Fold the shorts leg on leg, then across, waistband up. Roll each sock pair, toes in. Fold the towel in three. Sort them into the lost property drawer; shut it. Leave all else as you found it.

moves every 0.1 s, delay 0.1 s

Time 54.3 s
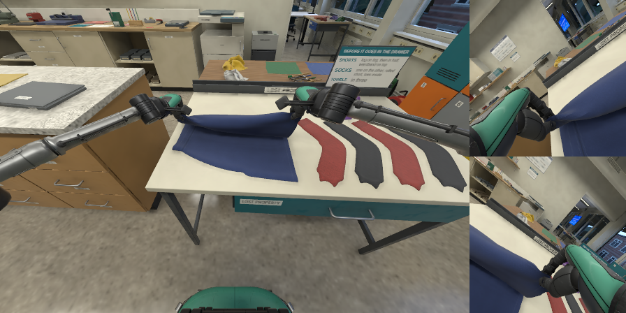C548 R549574364501589545503455589000t517535625i521549625m508550626r488547622l472549609e616542267 L446590385502590545498545410001t516465625i522449626m506450626r488453622l472451609e398553269 E500535

R499513483502500499500 L499507492502500500500e495501494
R499513484 L499506492502500500500
R499513484502500500500 L499507492502500500500
R499514484502500500500 L500508493502500500500
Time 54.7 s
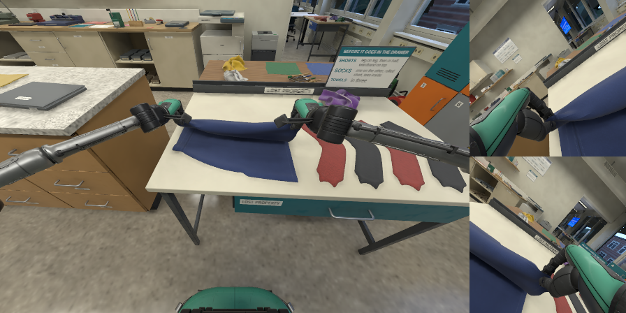C548 R549580358501588547503453588000t517535625i521549625m508550626r488547622l472549609e619544264 L446593382501588547498547412001t516465625i522449626m506450626r488453622l472451609e396554267 E500535

R499515484502500500500 L499507493502501500500
R499515485502501500500 L499507493502501500500
R499515486502501500500 L499507493502501499500
R499515486502501500500 L499506493502500499500
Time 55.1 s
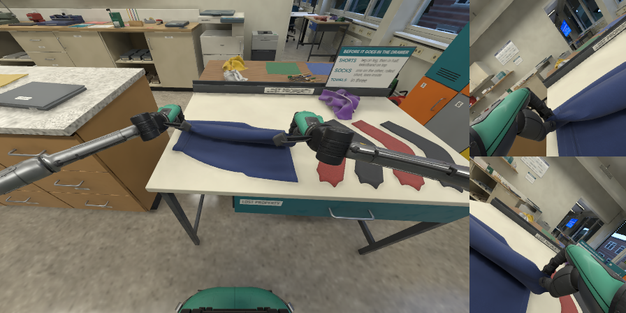C548 R548585352502587550503450587000t517535625i521549625m508550626r488547622l472549609e620546262 L445596380502587549497549413001t516465625i522449626m506450626r488453622l472451609e395556265 E500535

R499515486502500500500 L499506493503500500500
R499515486502500499500 L499507493
R499516486502501499500 L500508493502501500500
R498516486502501500500 L500507494502501500500
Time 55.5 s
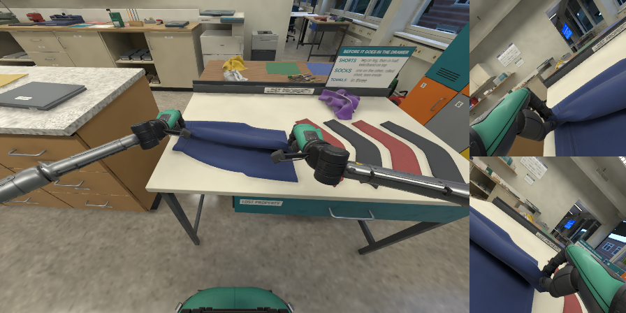C548 R548593346503585553504447585000t517535625i521549625m508550626r488547622l472549609e621550259 L445599376502585552497552415001t516465625i522449626m506450626r487453622l472451609e394558262 E500535

R498516487502500500500 L499507494503500500500
R499516487502500500500e501504497 L499507493
R499516487503500500500e501504497 L499508493502500500500
R499515489 L500507494502500500500
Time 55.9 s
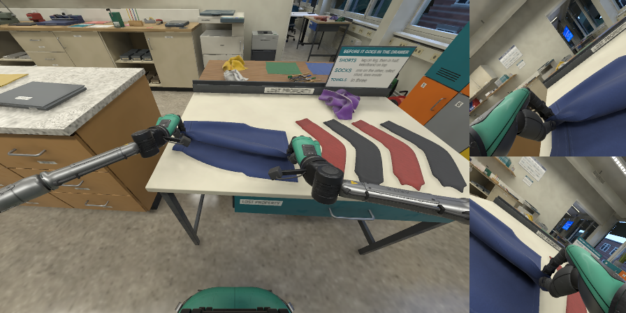C548 R548598341502583555504445583000t517535625i521549625m508550626r488547622l472549609e621552258 L445601374503584555497555416001t516465625i522449626m506450626r487453622l472451609e393560260 E500535

R499514490501500499500 L500505496502500499500
R499510493501500499500 L500504497
R499507494 L499503498501500500500
hold
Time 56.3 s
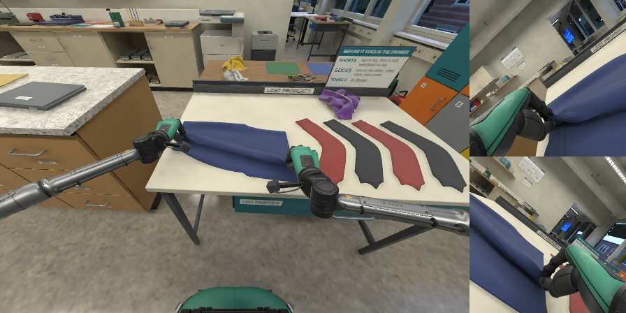C548 R547604338503582557504443582000t517535625i521549625m508550626r488547622l472549609e621554257 L445604373503582557497557418001t516465625i522449626m506450626r487453622l472451609e393562258 E500535

hold
hold
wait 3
R501500500501500500500t503537482i497480490m497489494r500501500l500501500 Lt504462482i497523489r500499500l500499500
Rt501523491i499492496m496498497r499508500l498507501 Lt502477490i498510495m498502496r499492500l498492501
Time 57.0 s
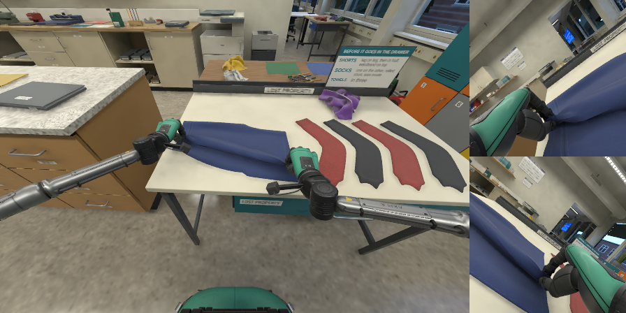C548 R547604338503582557504443582000t517535625i521549625m509550626r488547622l472549609e621554257 L445604373503582557497557418001t516465625i522449626m506450626r487452622l472451609e393562258 E500535

Rt498500498i500513501m497512499r500515501l498519501 Lt500500498i500491499m498485500r499483501l498481501
Rt498486500i500521500m497518500r500522500l500520500 Lt499514500i500482500m498482499r499475501l500479500
Rt498482501i499519500m498516500r501515499l502517499 L500500499t500516500i500480499m500485499r501483500l501487499
Rt499486501i499513499m499512500r500508499l502508499 Lt500514501i500485500m500489500r501492498l501492499
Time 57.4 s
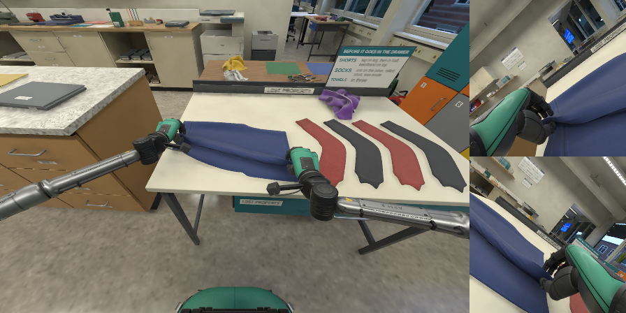C548 R548604338503582558504442582027t515526624i522568626m505566625r488568622l471570610e621555256 L445604373503582557497557418027t515475624i521432626m504432625r487429623l471430610e392562258 E500535

Rt500495500i499505499r500505500l501505499 Lt500505500i500495499m500495500l501495499
Ri500501500 Lt500501500i500499500
Lt500499500i500501500
Rt500501500
hold
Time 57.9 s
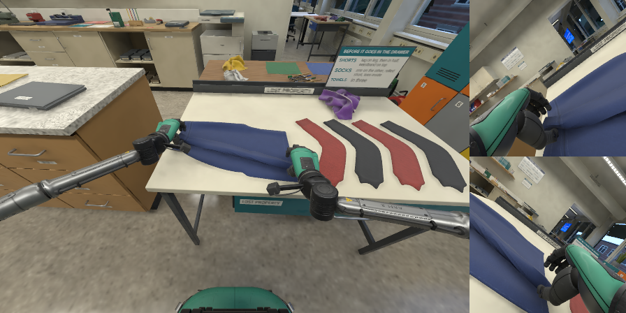C548 R548604338503582558504442582036t515521624i521573626m504573625r487573622l472575609e621555256 L445604372503582557497557418037t515479624i521427625m504427625r487428621l472425609e392562258 E500535

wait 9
R500499497499500500500 L500499497
R499499493498500500500 L500499494499500500500
R499499489496500501500 L499499490498500500500
R500499486495500501500 L499499486498500501500
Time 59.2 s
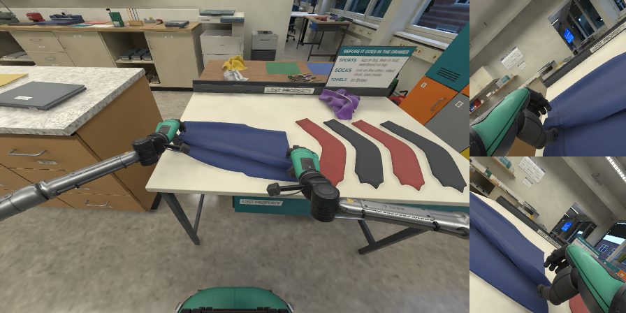C548 R547604335502583555504445583036t515521624i521573626m504573625r487573622l472575609e622554256 L445604370503583556497556417037t515479624i521427625m504427625r487428621l472425609e391562257 E500535

R501498485494500501500 L499498483497500501500
R500497485492500500500 L499497483495500500500
R500495487490500500500 L499495483493500500500e491485496
R501494488487500501500 L499493483491500501500
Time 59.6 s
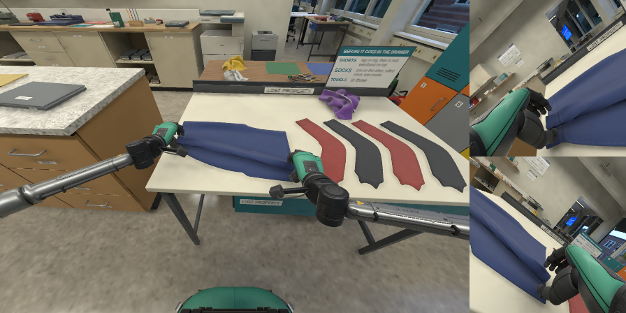C548 R548603329502589546504454589036t515521624i521573626m504573625r487573622l472575609e623552253 L445603363502586551496551414037t515479624i521428625m504427625r487428621l472425609e388558254 E500535

R501492490486500502500 L499491485490500501500
R501490492486500501500 L499490488490500501500
R502489496488499501500 L498488494490500501500
R502488499490498501500 L498487499490500501500
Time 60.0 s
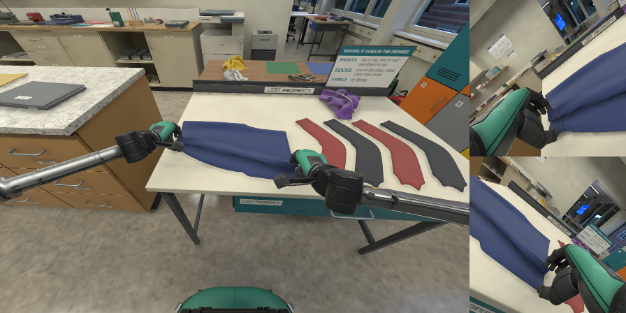C548 R548600325501596528504472596036t515522624i521573626m504573625r487573622l472575609e625547253 L445599358501592538496538408037t515479624i521428625m504427625r487428621l472425609e386553253 E500535

R504487501491498500500 L497486501491500501500
R505486502492499500500e501488501 L497486501492500500500
R506484503492498500500 L496484501492500500500
R507482504492498500500 L496482502491500501500
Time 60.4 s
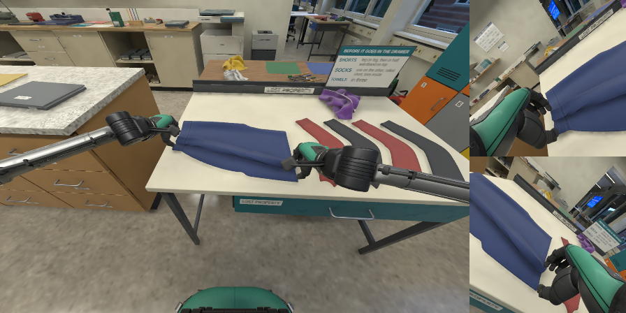C548 R550594325500599516502484599036t515522624i521573626m504573625r487573622l472575609e626543252 L443594357501596526496526404037t515479624i521428625m504427625r487428621l472425609e386549256 E500535

R508481504492498501500 L495480502491500501500
R509479506492498501500 L494480501492500501500
R509479507493498501500 L495481500493500500500
R508481506494498500500 L495483501493500500500
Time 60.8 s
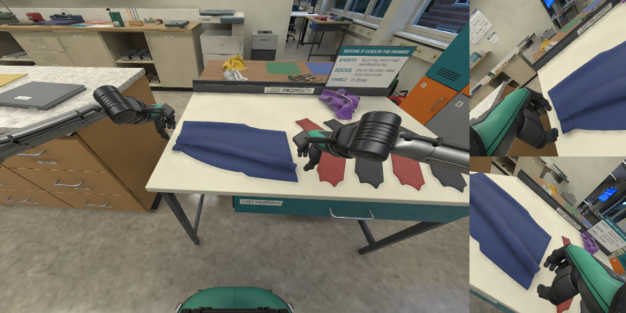C548 R553586327499600505499495600036t515522624i521573626m504573625r487573622l472575609e626540252 L441586357501599515496515401037t515479624i521428625m504427625r487428621l472425609e387545258 E500535

R507486505495499500500 L496486501495500500500
R505490505496499500500 L497490501497500501500
R503494503 L498494500498500501500
L499497500499500500500
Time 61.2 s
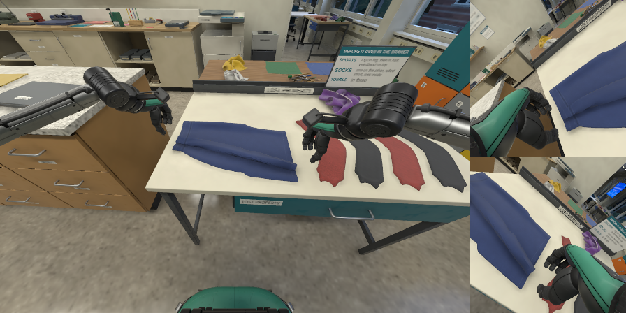C548 R556582329500600499497501600036t515522624i521573626m504573625r487573622l472575609e626538253 L440582357500600509496509401037t515479624i521428625m504427625r487428621l472425609e388544260 E500535

hold
L500500500
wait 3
L500501500
hold
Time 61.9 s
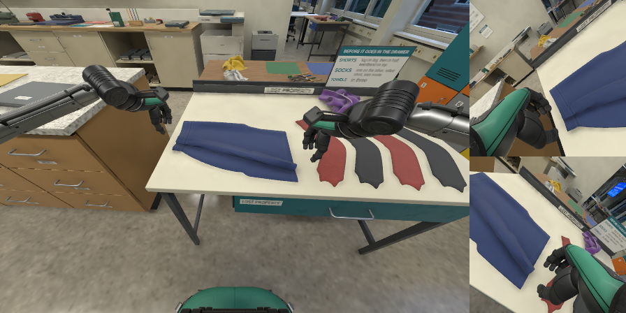C548 R556582329500600500497500600036t515522624i521573626m504573625r487573622l472575609e626538253 L440582357501600509496509400037t515479624i521428625m504427625r487428621l472425609e388544260 E500535

hold
hold
R497500502500501500500t500494500i500505500m500505500r500506500l500505500 L503499500t500506500i500494500m500494500r500493500l500494500
R493500504500502500500t500489500i500511500m500511500r500511500l500509500 L506499501499501500500t500512500i500488500m500488500r500488500l501491501
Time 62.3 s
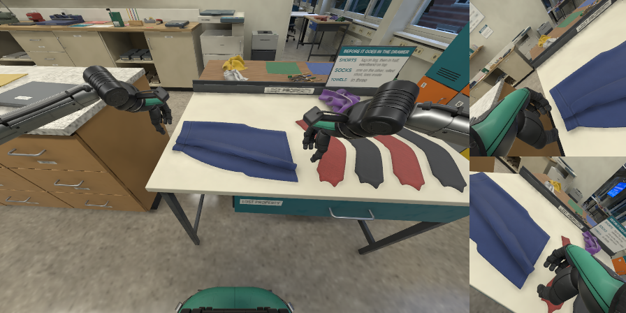C548 R555582329500600500498500600039t515520624i521574626m504574625r487574622l472576609e625538253 L440582358501600509496509400039t515480624i521426625m504426625r487426621l472423609e388544260 E500535

R489501507499502500500t500484500i500515500m500515500r500514500l500514500 L510500503498502501500t500516500i500484500m500484500r500485501l501487500
R487501510498503500500t500483500i500517500m500517500r500516500l500515498 L513501505497502501500t500517500i500483500m500483500r500484500l501487498
R484502512498504500500t500482500i500515500m500517500r500516499l500513496 L516501505497503501500t500517500i500483500m500483500r500483500l500487496
R482502512498504500500t500483498i500513499m500517500r500515500l501511495 L517502506497503501500t500517499i500487500m500484500r500485500l500488495
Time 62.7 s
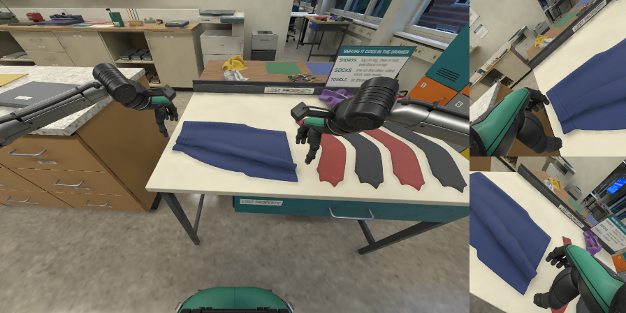C548 R550582333500600497502503600081t515499625i521595626m504595625r487594622l472595607e621540261 L445583359500600505492505400082t515502625i521404626m504404625r487405622l473406607e392544265 E500535

R482503512498504501500t500489498i500509499r500509500l500508496 L517503506497503500500l499490495e512498514
R483504512498504501500i500507499m500506500r500507500l500506497e485500521 L517504505497504500500i500496499r500494500
R484505511498505500500r500504500 L516504505497504501500i500497499
R484505510498505500500t500499500 L515505505497503501500m500499500
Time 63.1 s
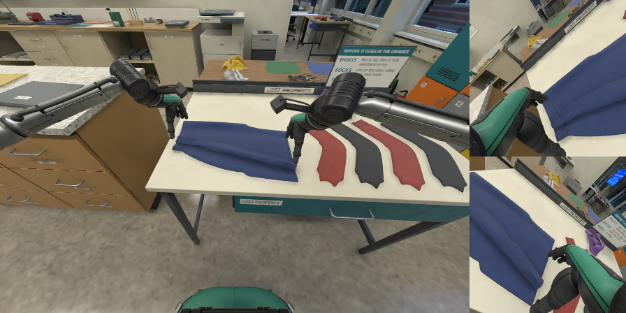C548 R543584337499600494508506599096t515489623i521604625m504606625r487606622l472604603e615540270 L452584362499600501487500401096t515512623i521395624m504394625r487394622l472397603e397544270 E500535

R485506510498504500500 L514506504496503501500
R487507510498504500500 L513507504496503501500
R488507509498504500500 L513507504497503501500
R489508508498504501500 L512507504497503500500
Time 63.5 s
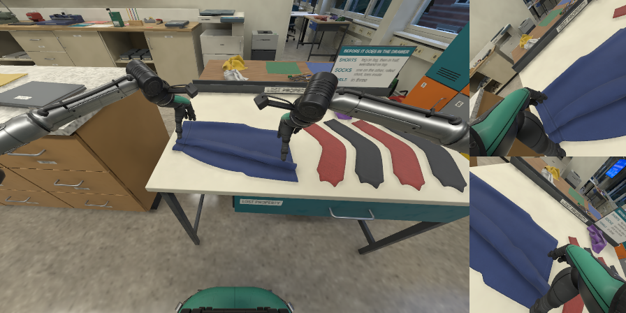C548 R537587341498600491514510599096t515488623i521604625m504606625r487607622l472604603e608541276 L458587363498600495483495402096t515512623i521394624m504394625r487393622l472397603e402544275 E500535

R490508507498504501500 L510508503497504500500
R490509506498505500500 L509508503497504501500
R491509505498505500500 L508509502497503501500
R493509505498504500500 L507508502497503501500
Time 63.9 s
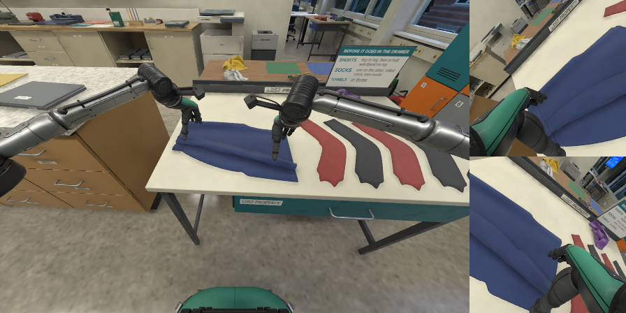C548 R533590343497599488520512597096t515488623i521604625m504606625r487607622l472604603e604543280 L461590365497600491478490403096t515512623i521394624m504394625r487393622l472397603e405545277 E500535

R495509504498504500500 L506509502496503501500
R496510503498504501500 L504509502496503501500
R497510502498505501500 L503510501497503500500
R498510501498504500500 L502509501497503500500
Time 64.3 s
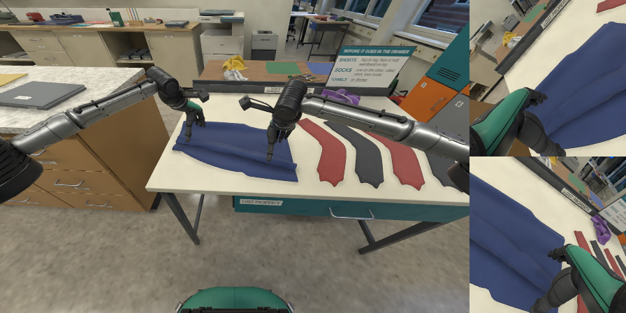C548 R531595345495599484526516595096t515488623i521604625m504606625r487607622l472604603e599545282 L463595365495599485474484405096t515512623i521394624m504394625r487393622l472397603e409547280 E500535

R499510501499503500500 L501510501
R500512500e499501500 L500512500
R500514500 L500514499
R500515500 L500515499
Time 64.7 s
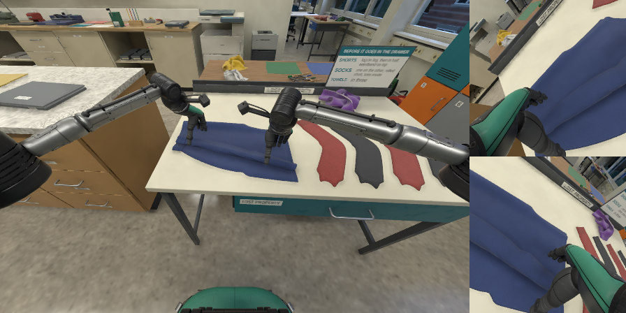C548 R530600345495599484529517594096t515488623i521604625m504606625r487607622l472604603e598546283 L463600365495598483472483406096t515512623i521394624m504394625r487393622l472397603e411549281 E500535

R500515499 L500515500
R500513499 L499514500
R500510500 L500510500
R500507500 L500507500
